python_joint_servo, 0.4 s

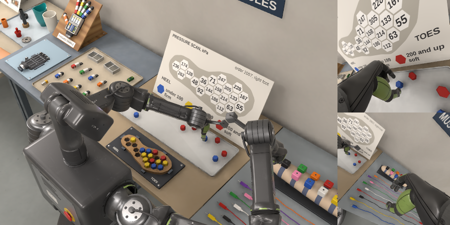R joints 109 73 -79 112 -91 94 -139, 423 -332 359, -18 3 -98, 98 -2 -18, 38, tips 15 21 124, 24 73 125, 6 73 125, -10 40 66, -21 39 59. L joints 78 5 -103 59 48 -73 98, 621 48 42, -1 0 -100, -86 -50 1, 19, tips 15 -23 125, 15 -71 126, 6 -43 74, -10 -40 66, -21 -39 60. Torso joints 468. Base. Camera -285 -708 1373, 48 51 -71, 70 -71 -4
right.servo_j([1.897, 1.267, -1.380, 1.949, -1.580, 1.635, -2.430])
right.gripper.move(0.038)
right.move_thumb(0.015, 0.021, 0.124)
right.move_index(0.024, 0.073, 0.125)
right.move_middle(0.006, 0.073, 0.125)
right.move_ring(-0.010, 0.040, 0.066)
right.move_little(-0.021, 0.039, 0.059)
left.servo_j([1.356, 0.089, -1.803, 1.028, 0.836, -1.272, 1.714])
left.gripper.move(0.019)
left.move_thumb(0.015, -0.023, 0.125)
left.move_index(0.015, -0.071, 0.126)
left.move_middle(0.006, -0.043, 0.074)
left.move_ring(-0.010, -0.040, 0.066)
left.move_little(-0.021, -0.039, 0.060)
torso.move(0.468)
base.move(0.000, 0.000, 0.000)

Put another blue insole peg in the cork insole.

right.move_index(0.023, 0.074, 0.125)
right.move_ring(-0.010, 0.040, 0.065)
left.servo_j([1.324, 0.073, -1.808, 0.988, 0.817, -1.246, 1.716])
left.gripper.move(0.005)
left.move_thumb(0.015, -0.033, 0.125)
left.move_index(0.015, -0.060, 0.126)
left.move_ring(-0.010, -0.040, 0.065)
